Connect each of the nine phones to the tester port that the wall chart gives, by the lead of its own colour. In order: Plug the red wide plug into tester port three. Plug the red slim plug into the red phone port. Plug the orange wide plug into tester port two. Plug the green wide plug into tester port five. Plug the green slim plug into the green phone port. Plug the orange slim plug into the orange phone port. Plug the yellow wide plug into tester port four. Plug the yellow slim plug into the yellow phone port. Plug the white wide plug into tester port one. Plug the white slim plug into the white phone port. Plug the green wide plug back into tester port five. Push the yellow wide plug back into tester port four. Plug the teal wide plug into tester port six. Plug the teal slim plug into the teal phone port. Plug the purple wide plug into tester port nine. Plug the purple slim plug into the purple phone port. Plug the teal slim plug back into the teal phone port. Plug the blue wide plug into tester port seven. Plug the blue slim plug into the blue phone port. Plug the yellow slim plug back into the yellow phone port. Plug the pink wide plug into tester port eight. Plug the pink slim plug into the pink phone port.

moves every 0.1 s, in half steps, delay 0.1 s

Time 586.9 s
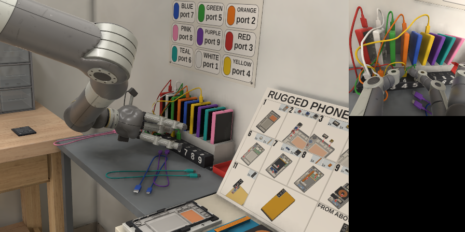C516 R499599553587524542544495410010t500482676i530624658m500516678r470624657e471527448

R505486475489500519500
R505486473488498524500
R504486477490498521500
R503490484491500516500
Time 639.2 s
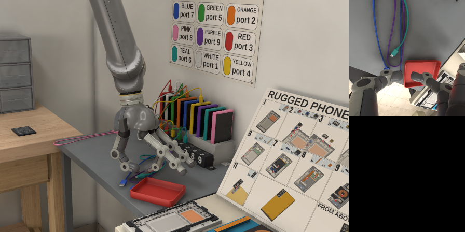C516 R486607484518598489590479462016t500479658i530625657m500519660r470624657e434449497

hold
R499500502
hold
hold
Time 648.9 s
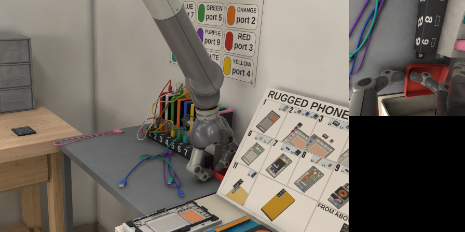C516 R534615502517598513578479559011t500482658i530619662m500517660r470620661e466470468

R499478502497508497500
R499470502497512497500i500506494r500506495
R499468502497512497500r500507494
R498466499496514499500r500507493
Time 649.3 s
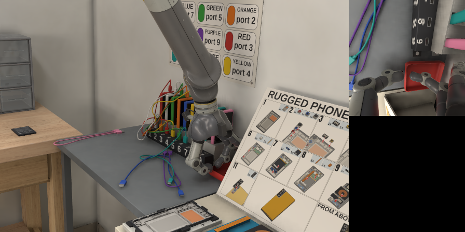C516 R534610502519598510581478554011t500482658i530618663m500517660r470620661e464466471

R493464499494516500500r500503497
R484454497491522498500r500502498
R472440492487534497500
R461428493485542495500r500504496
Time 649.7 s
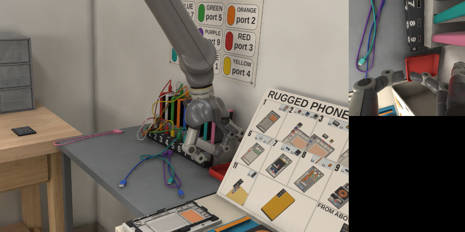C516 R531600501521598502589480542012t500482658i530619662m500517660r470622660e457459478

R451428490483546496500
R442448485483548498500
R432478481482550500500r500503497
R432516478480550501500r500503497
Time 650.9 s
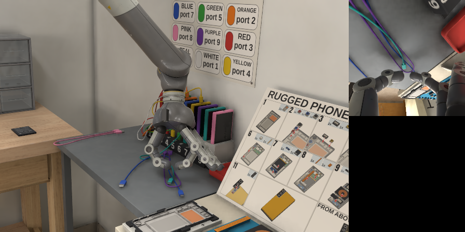C516 R505608493503592460592482465012t500482658i530619662m500517660r470619662e433475511

Rr500503497
Rr500503497
R500506500499502504500r500503497
R499516502495504512500
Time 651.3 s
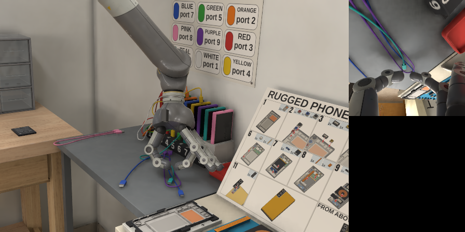C516 R505608493503592460592482465012t500482658i530619662m500517660r470617664e433476511

R499522502494504516500
R502520501494502513500
R500518500496502507500r500506495
R498520499
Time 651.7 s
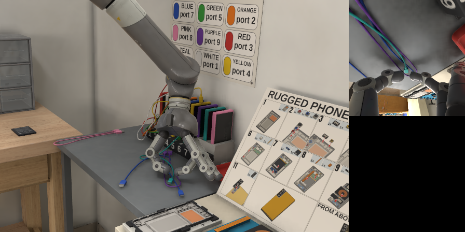C516 R505613493493590456593490464012t500482658i530619662m500517660r470616665e438483509

R500516500
Rr500505496
Rr500505496
R500500500r500505496
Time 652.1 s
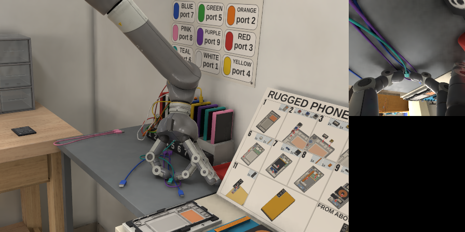C516 R505615493492590456593490463012t500482658i530619662m500517660r470620661e439487509

Rr500504496
Rt500505500m500495500
R499500502
Rm500495500
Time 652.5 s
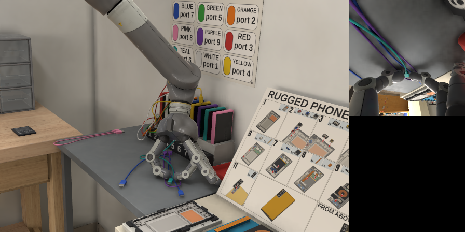C516 R505615493492590456593490463008t500483658i530619662m500515660r470621660e439487509

Rt500499500m500499499
Rt500503498i500504496m500493496r500502498
Rt500507495i500501499m500486492r500499501
Rt500510493i500497503m500483489r500495504
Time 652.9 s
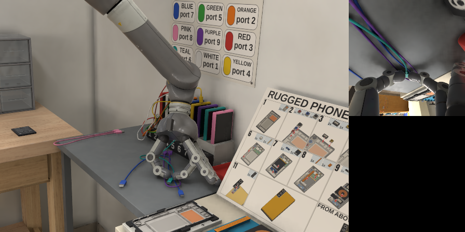C516 R505615494492590456593490463004t500484658i530618663m500512660r470620661e439486509

Ri500495504m500483490r500493505
Rt500511493i500494504m500482490r500492506
Ri500494505r500492505
Ri500494504r500492505
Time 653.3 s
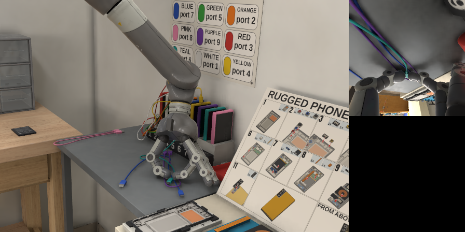C516 R505615494492590456593490463004t500484658i530614666m500512660r470612667e439486509

Ri500492505r500493504
R500494500r500493504
R499482502i500492505r500493504
R500474500i500492505r500494503
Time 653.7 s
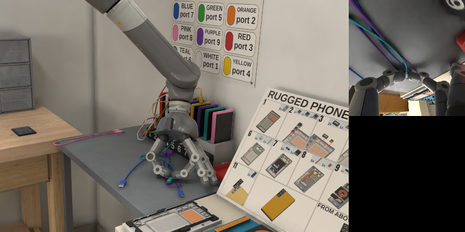C516 R505614494493590456592490463004t500484658i530609669m500512660r470603673e438486509

R501472498i500492504
R501478498
R500490500i500495502r500497501
Ri500495502r500497501
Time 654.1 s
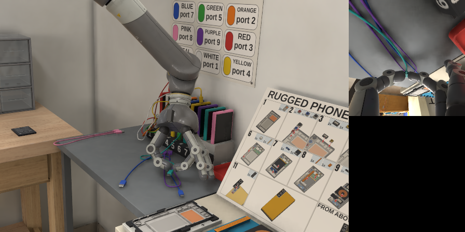C516 R505609494492590457593490463004t500484658i530600674m500512660r470598675e438482509

hold
hold
R500472500507502498500
R502446501515504495500
R505434507522508490500
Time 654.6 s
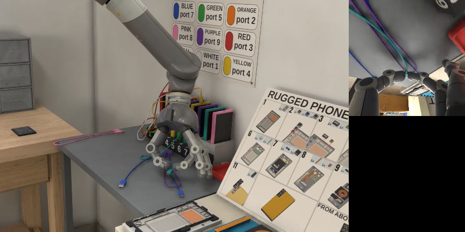C516 R505607494492590458592491463004t500484658i530596676m500512660r470595676e437479509

R506440511527510487500
R508442518529510485500
R510442519529510485500
R510440519530510484500
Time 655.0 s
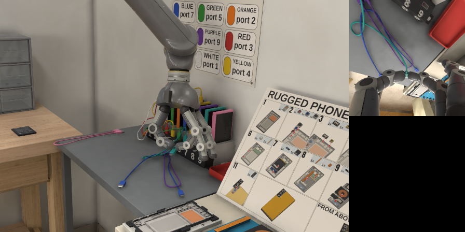C516 R506593497500597477589490455004t500484658i530596676m500512660r470595676e435459503

R511442520530510484500
R511444520530508484500
R512444523530508484500
R512446526530510484500
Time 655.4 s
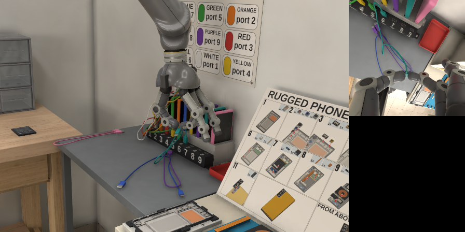C516 R509581502512599499584490446004t500484658i530596676m500512660r470595676e433441492

R513448527528510482500
R513450527527510481500
R515454529527510481500
R513464525523508483500
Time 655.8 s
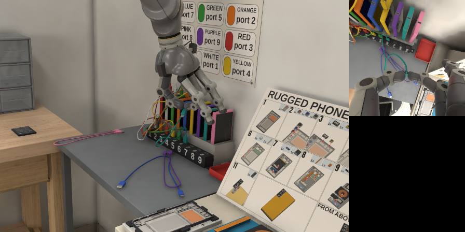C516 R512569509526595519578491438004t500484658i530596676m500512660r470595676e432429479

R510474519516506487500e514482444
R508480518513504490500e520488443
R507482519513504490500e530492428
R508484515513504490500e539500420
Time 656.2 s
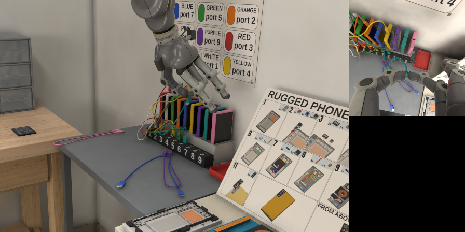C516 R515562514537588530574491433004t500484658i530596676m500512660r470595676e435424466

R510486516511504491500t500512492i500499501m500483490r500499500e542506417
R508488518511504491500e544512422
R507488519511502491500
R510484519511502491500
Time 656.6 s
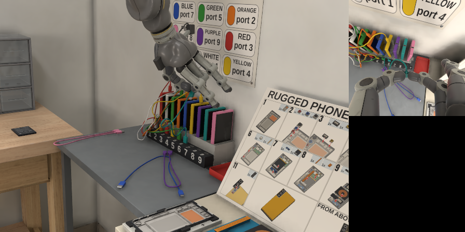C516 R517559517545583535571491430004t500485658i530595676m500512660r470594676e443425450

R513486525515506486500
R519486540520508480500
R525494548524508476500
R527506555525510474500
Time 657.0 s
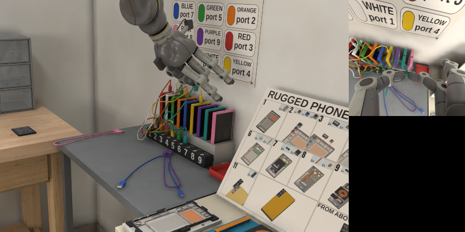C516 R520556524555573541567491426004t500485658i530595677m500512660r470594676e452431437

R525516553525510474500
R522522548521508476500
R521524537514504483500
R522524530508502491500
